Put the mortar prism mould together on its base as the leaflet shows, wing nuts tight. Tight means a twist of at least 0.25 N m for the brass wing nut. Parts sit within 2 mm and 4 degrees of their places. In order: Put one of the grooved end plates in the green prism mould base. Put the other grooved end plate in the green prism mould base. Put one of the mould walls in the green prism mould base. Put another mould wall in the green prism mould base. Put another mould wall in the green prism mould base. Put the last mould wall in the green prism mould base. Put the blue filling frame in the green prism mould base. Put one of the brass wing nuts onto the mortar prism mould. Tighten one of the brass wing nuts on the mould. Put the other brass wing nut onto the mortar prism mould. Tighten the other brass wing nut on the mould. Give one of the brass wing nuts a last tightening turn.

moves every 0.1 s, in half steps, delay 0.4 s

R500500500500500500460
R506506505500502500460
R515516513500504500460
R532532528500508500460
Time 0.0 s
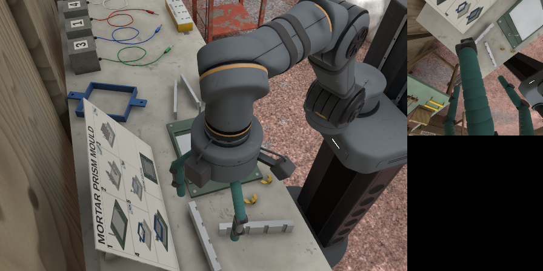C550 R502635330500600500471500596128e545573369

R551552544500512500460
R565568556500516500460
R573580562500518500460
R570586562502516499460
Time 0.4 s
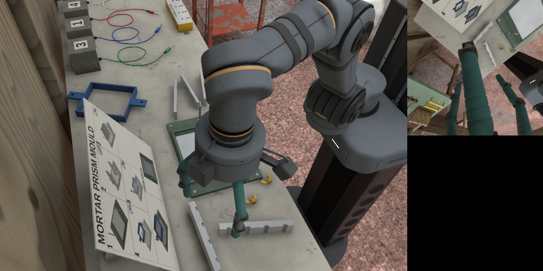C550 R504638332500600500473500596113e547571371

R564588557502514499500
R554586547502512499500
R542582538502510499500
R529584528502508499500
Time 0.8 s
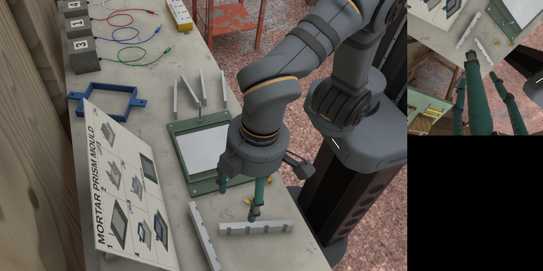C550 R519654344500600499485501599077e561565380

R519586518
R510588510500502500500
R505588504
R501574502
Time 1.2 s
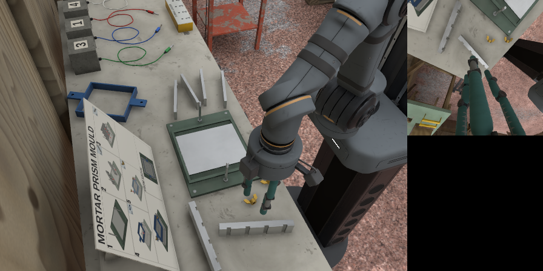C550 R529672353500600500494500600050e567563384

R500552500
R499528498
R500510500
hold
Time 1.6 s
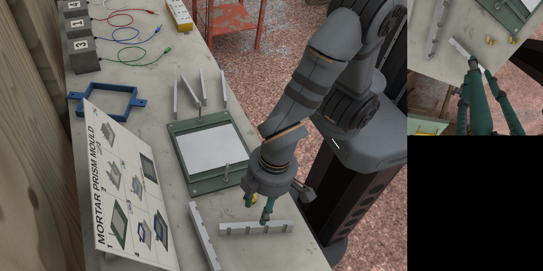C550 R532692355501600500496500600050e558567375

hold
R500502500
R500510500
R498520501500502500500
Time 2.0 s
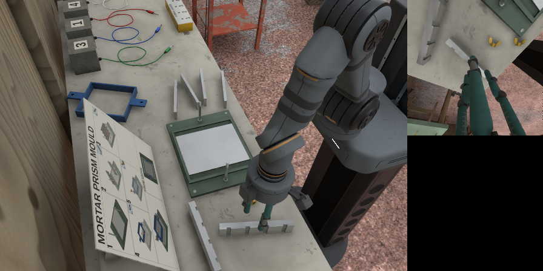C550 R532697355500600500496500600050e552570371

R497534500
R497546500501502502500
R498548501
R500542500
R500534500
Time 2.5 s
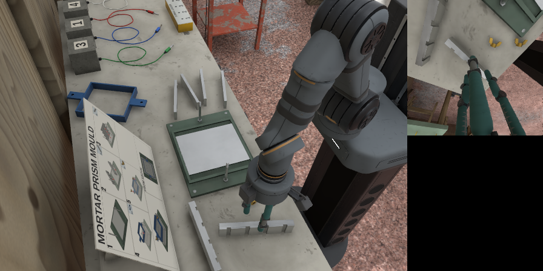C550 R532699355500600500496500600050e550571369

R500526500
hold
R500502500
hold
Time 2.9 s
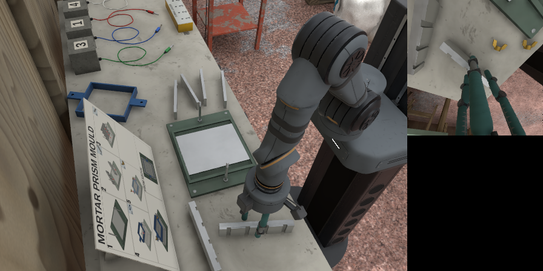C550 R531709355500600501497499600050e543578363

R500500500500500500467
hold
hold
hold
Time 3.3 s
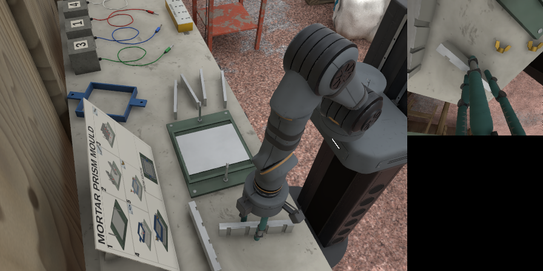C550 R531713355500600500497500600050e541581361

hold
hold
hold
hold
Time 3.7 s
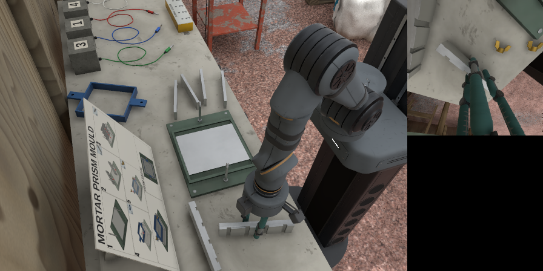C550 R531713355500600500497500600036e541581361

hold
hold
R500486500e519490508
R500466500e537476519
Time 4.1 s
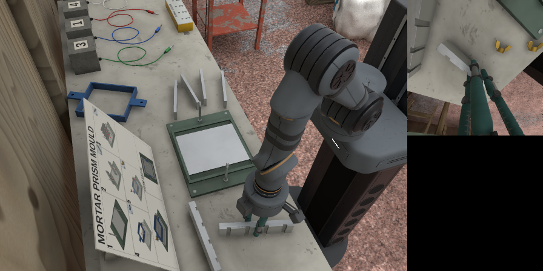C550 R531713355500600500497500600028e541581361

R499430498e564452537
R500392503e583438555
R495378514e587436567
R489384529498498501500e578452572
